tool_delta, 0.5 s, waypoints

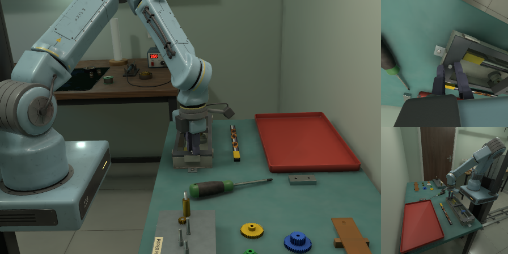R -9 444 954, 0 100 -1, -49 1 87, 18. Base. Camera 498, -2 37 93, 100 5 0

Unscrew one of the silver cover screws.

R504506501500500611482
